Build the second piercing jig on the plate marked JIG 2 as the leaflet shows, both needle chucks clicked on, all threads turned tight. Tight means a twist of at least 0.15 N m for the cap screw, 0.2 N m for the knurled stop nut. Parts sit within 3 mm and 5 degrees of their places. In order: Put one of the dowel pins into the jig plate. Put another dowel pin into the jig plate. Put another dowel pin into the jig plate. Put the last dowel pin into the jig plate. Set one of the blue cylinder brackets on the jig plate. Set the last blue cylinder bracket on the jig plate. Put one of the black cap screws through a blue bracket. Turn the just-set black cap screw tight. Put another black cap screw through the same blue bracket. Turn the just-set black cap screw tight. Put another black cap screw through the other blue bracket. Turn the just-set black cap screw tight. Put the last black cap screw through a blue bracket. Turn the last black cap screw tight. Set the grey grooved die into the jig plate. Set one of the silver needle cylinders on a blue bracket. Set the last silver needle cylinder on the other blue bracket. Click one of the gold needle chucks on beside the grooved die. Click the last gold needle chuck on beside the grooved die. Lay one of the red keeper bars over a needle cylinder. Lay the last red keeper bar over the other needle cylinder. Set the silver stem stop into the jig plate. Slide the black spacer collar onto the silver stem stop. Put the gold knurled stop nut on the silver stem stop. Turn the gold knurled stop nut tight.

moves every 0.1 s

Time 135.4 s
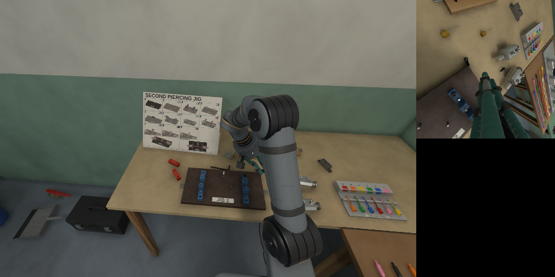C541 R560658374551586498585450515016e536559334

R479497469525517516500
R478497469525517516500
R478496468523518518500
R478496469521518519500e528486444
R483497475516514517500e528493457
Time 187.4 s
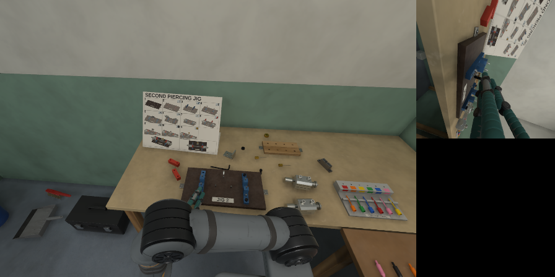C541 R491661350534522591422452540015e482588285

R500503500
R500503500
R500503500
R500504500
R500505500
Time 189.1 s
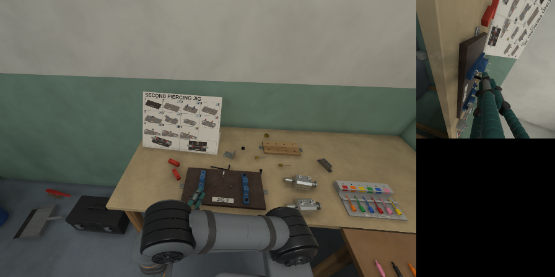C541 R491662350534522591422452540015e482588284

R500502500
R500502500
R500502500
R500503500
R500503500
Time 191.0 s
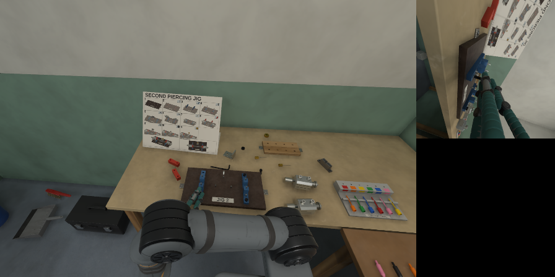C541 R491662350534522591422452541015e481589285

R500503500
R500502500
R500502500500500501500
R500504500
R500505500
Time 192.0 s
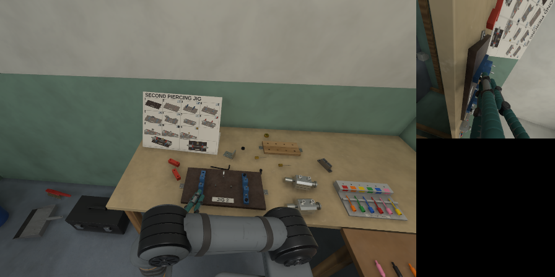C541 R491666350534521592423451540015e480593284

R500500500
hold
hold
hold
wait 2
R497499500500499500510
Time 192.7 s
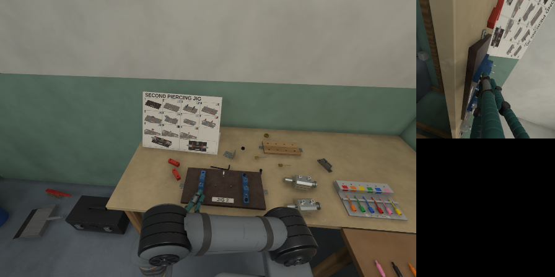C541 R491666350534522591423452541015e480592285

hold
hold
hold
R501496500
R501487500
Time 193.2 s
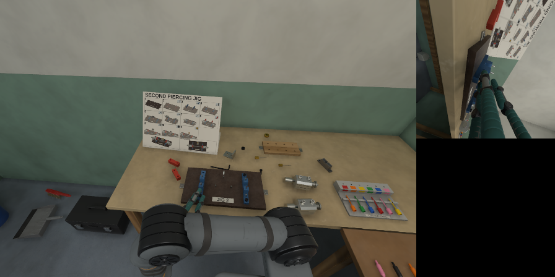C541 R490666350534522592422452540025e480591284

R500482500496499501492
R500484501489496503500
R501489503481492506500
R501495503474489508500
R500499503470488507500
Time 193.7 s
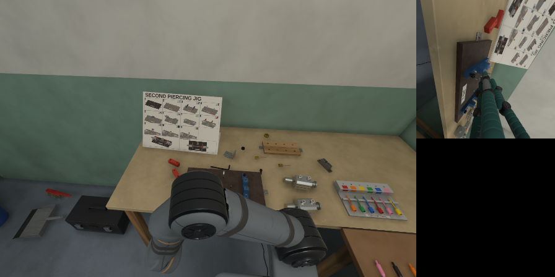C541 R491659351521549585421457544017e500569290

R500500502469488505500
R500499501469489504500
R500499501470489504500
R499498501472489503500
R499498502475490501500
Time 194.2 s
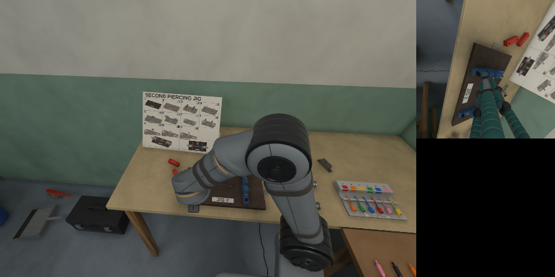C541 R491658351501588547414477546017e529551302

R498498501477491500500
R499499500477491499500
R500499500476490498500
R499502499478490499500
R499511499486493500500
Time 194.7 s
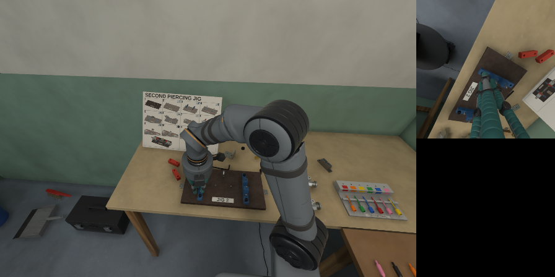C541 R491658352499600506407497536017e530552314

R500516499494497500500
R501512500
R501506500
R500503500
hold
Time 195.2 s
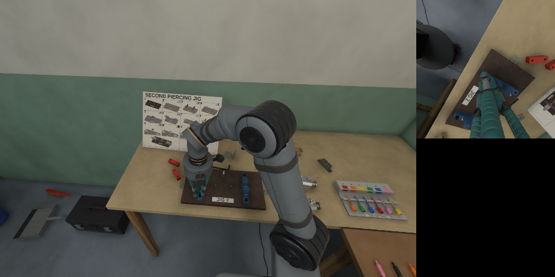C541 R491663352499600500406498534017e527555318

hold
hold
hold
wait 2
R502502500500490499500
R503505500500481498500
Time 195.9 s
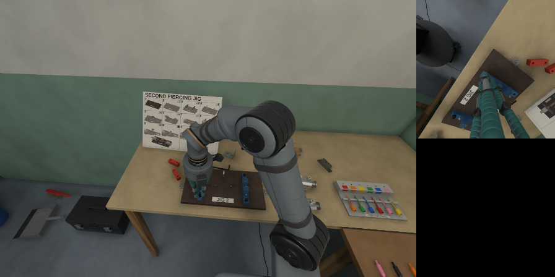C541 R492664352500600500403499524017e527555318

R503506500500478498500
R502505500500478499500
R501505500500478500500
R500504500500479500500
R500503500500487500500
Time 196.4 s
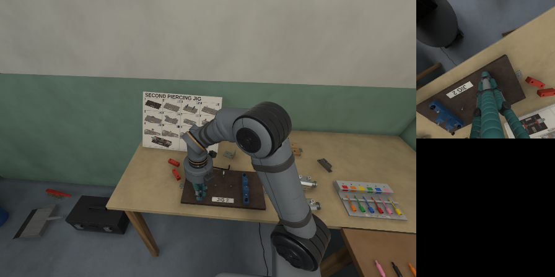C541 R492666352501600500401501484017e526556319

R500501500
hold
hold
R500500500500523500483
R500500500500545500500
R500500500500552500500
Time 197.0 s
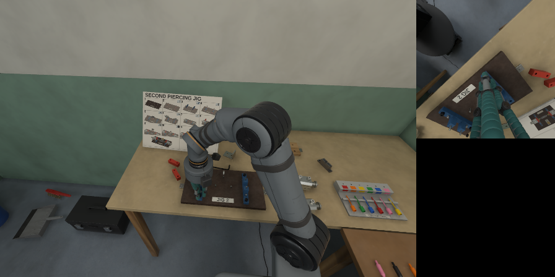C541 R492666351501600500401501516013e526556319

R500500500500552499500
R500500500500552500500
R500500500500553500500
R500500500500553500500
R500500500500553500500
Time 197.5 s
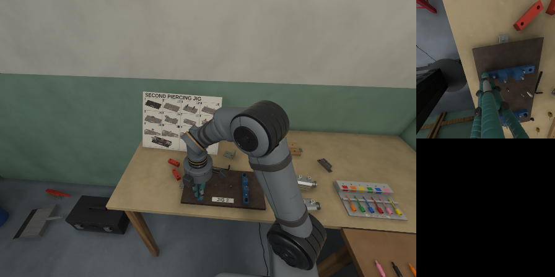C541 R492666351501600500460501592011e525556319

R500500500500552500500
R500500500500552500500
R500499500500553500500
R500499500500553500500
R500499500500552500500
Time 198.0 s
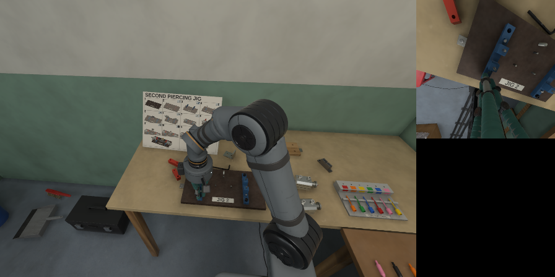C541 R492666351501600500556500583011e524555319

R500499500500552500500
R500499500500552500500
R500499500500553500500
R500499500500553500500
R500499500501552500500
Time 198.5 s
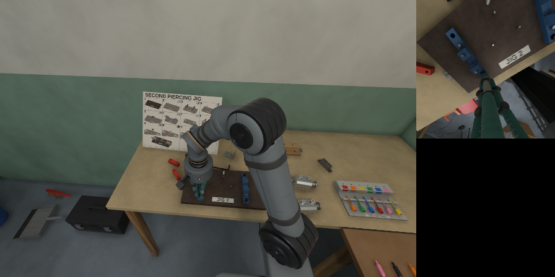C541 R492667352501600499600499498011e523554319

R500499500501552500500e502500499
R500499500500552500500
R500499500500553501500
R500499500500553500500
R500499500500552500500
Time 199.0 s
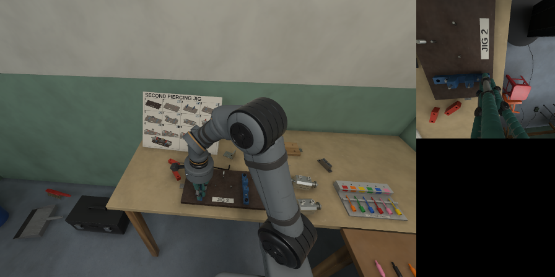C541 R493667351500600500552500415011e523554319

R500499500500552500500
R500499500500553500500
R500499500500553499500
R500499500500552499500
R500499500500549500500
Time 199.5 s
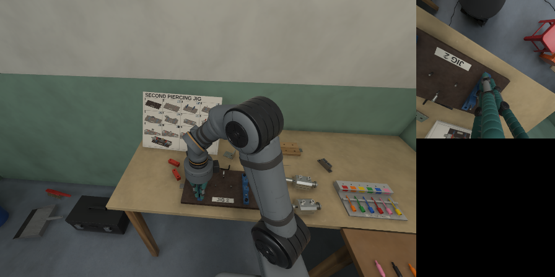C541 R493667351501600500457500410011e521553318

R500499500500532500500
R500499500500513500510
R500499500500504500506
R500499500500498500500
R500499500500479500500
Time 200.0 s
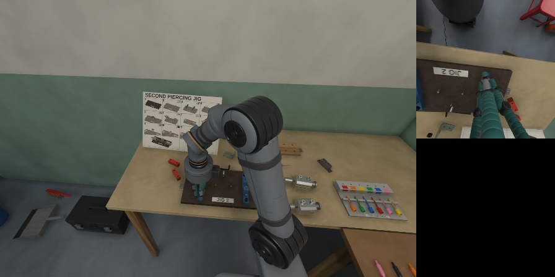C541 R492666352500600500433500426017e520553318

R500499500500458500500
R500499500500449500500
R500500500500448500500
R501500500500448500500
R500500499500448500500
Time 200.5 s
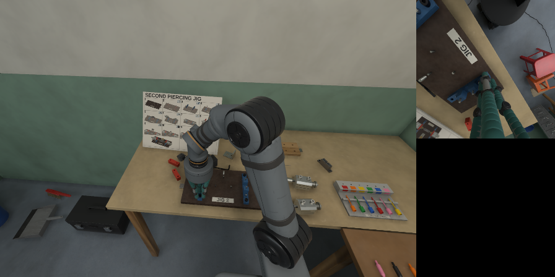C541 R492666352500600500516500401017e522553318

R500500500500448500500
R500500500500448500500
R500500500500448500500
R500500500499448500500
R500500500499448500500
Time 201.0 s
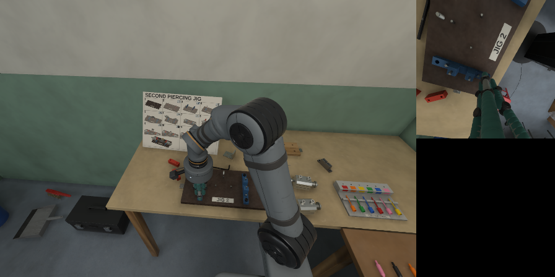C541 R492666352501600500591499460017e523554319

R500500500500448501500
R500500500500448501500
R500500500500448500500
R500500500500448500500
R500500500500448500500
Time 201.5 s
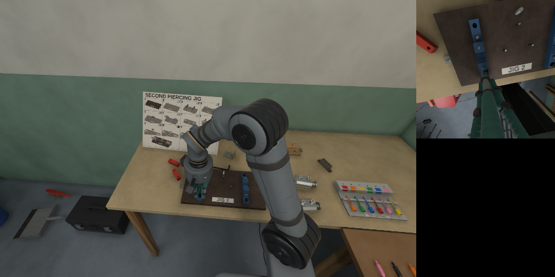C541 R493666351501600500584500555017e524555319

R500500500500448500500
R500500500500448500500
R500500500500448499500
R500500500500448499500
R500500500500448500500
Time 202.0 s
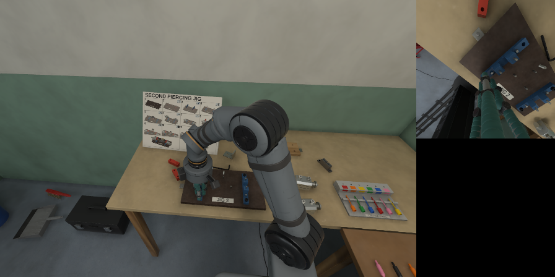C541 R492666351501600500500500600017e525555319

R500500500499448500500
R500500500500448500500
R500500500500448500500
R500500500500448500500
R500500500500448500500
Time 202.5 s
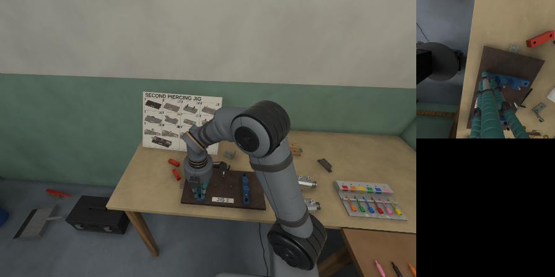C541 R492666351501600500416501555017e525556319

R500501500500448500500
R500501500500451500500
R500501500500466500500
R500500500500483500483
R500500500500493500500
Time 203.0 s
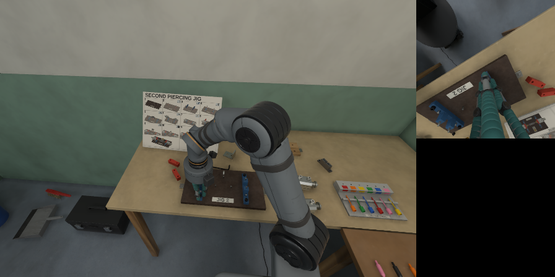C541 R492666351501600500401501486017e526556319

R500500500500497500500
hold
hold
hold
hold
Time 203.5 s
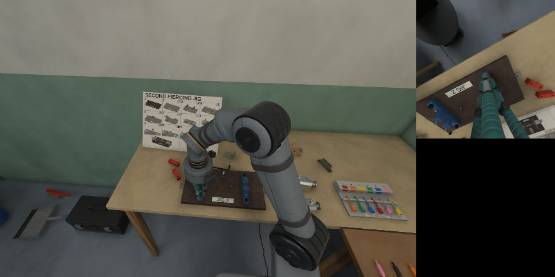C541 R492666351501600500401501483012e526556319

R500500500500522500500
R500500500500545500500
R500500500500552500500
R500500500500552500500
R500500500500552500500
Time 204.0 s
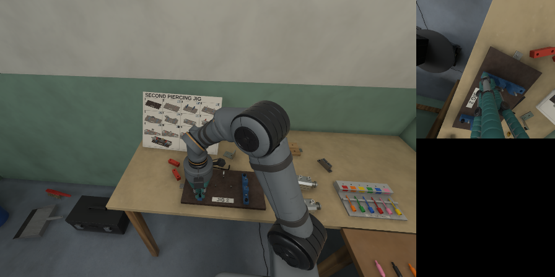C541 R492666352501600500415501553012e525556319

R500500500500553501500
R500500500500553501500e502501500
R500500500500552500500
R500500500500552500500
R500500500500553501500
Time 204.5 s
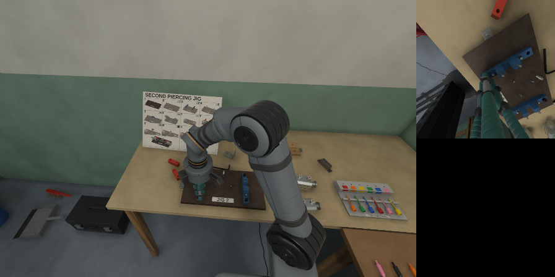C541 R493666352501600500499500600012e525556319

R500500500500553501500
R500500500500552500500
R500500500500552500500
R500500500500552500500
R500500500500553501500
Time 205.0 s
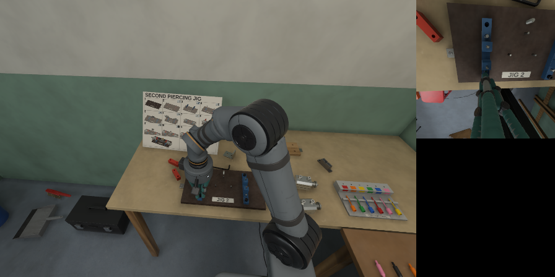C541 R492666351501600500578499563012e524555319

R500500500500553501500
R500499500500552500500
R500499500500552500500
R500499500501553500500
R500499500501553500500
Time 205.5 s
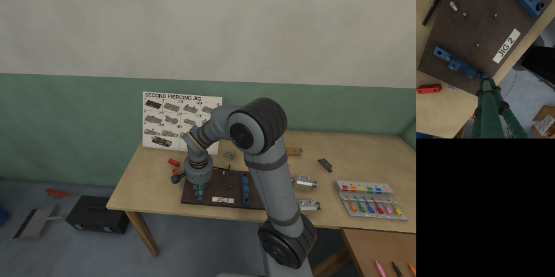C541 R492666351501600501591500459011e523554319

R500499500500552500500e500501500
R500499500500552500500
R500499500500553500500
R500499500500553500500
R500499500501552500500
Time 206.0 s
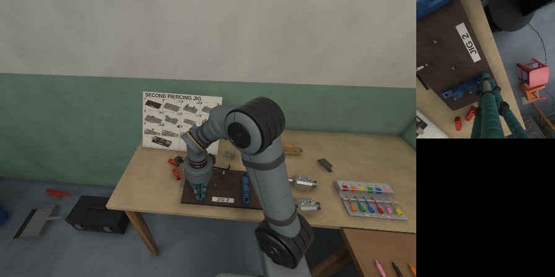C541 R493666351501600500515500401010e522553319

R500499500501552500500
R500499500500553500500
R500499500500549500500
R500499500500531500500
R500499500500513500510
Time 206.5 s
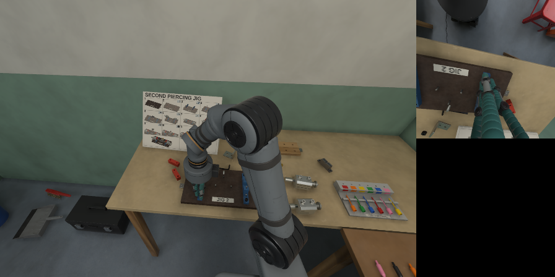C541 R492666351501600500435501424010e520553318

R500499500500504500506
R500499500500498500500
R500499500500479500500
R500499500500459500500
R500499500500450500500
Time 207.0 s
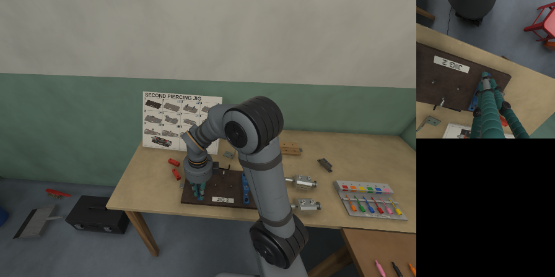C541 R492666352501600500458501409017e521553318

R500500500500448500500
R501500500500448500500
R500500500500448500500
R500500500500448500500
R500500500500448500500
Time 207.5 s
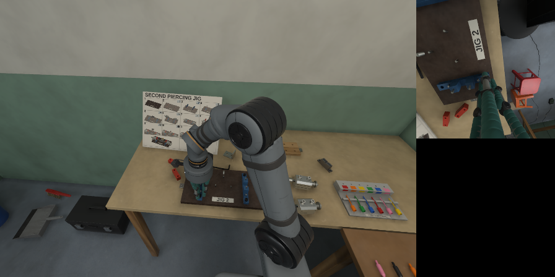C541 R492666352501600501553500415017e522553318

R500500500500448500500
R500500500500448499500
R500500500500448499500
R500500500499448500500
R500500500499448500500
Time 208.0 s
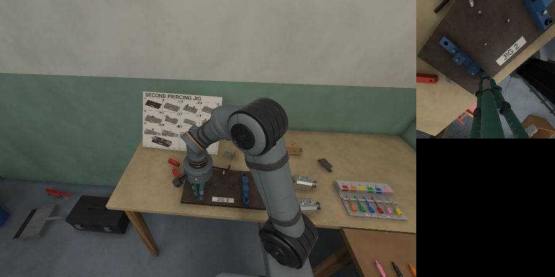C541 R492666352501600501600499498017e524554318

R500500500500448500500
R500500500500448500500
R500500500500448500500
R500500500500448500500
R500500500500448499500
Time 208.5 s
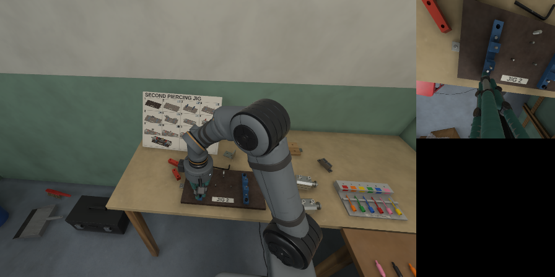C541 R492666351500600501556499583017e525555318

R500500500500448499500
R500500500499448500500
R500500500499448500500
R500500500500448500500
R500500500500448500500
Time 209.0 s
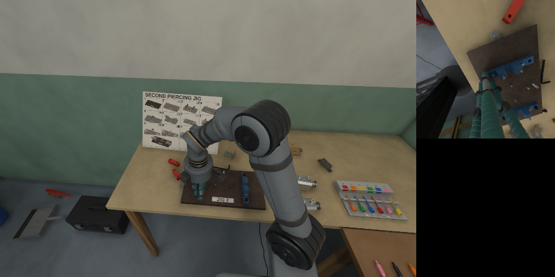C541 R492666351500600500462500592017e525555319

R500500500500448499500
R500500500500448499500
R500500500500448500500
R500501500500448500500
R500501500500450500500
